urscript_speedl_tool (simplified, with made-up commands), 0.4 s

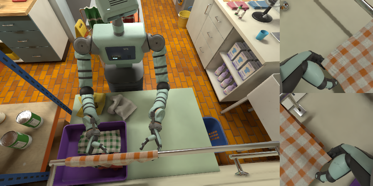R -154 617 30, 83 -10 -55, -55 -1 -83, 38, tips 13 14 105, 18 65 106, 4 65 105. L 33 610 54, -74 -10 -67, -67 0 74, 38, tips 13 -14 104, 18 -64 105, 4 -65 105. Base. Camera 1716, 1 86 50, 100 -1 0

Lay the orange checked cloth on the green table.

right: speedl(in_tool([0.011, -0.015, -0.021, 0.00, 0.00, 0.00]), a=5)
right: rq_move(155)
right: set_thumb([0.000, 0.007, 0.000])
right: set_index([0.000, -0.008, 0.000])
right: set_middle([0.000, -0.008, 0.000])
left: speedl(in_tool([0.010, 0.014, -0.021, 0.00, 0.00, 0.00]), a=5)
left: rq_move(155)
left: set_thumb([0.000, -0.003, 0.000])
left: set_index([0.000, 0.000, 0.000])
left: set_middle([0.001, 0.003, 0.000])
set_base([0.000, 0.000, 0.000])
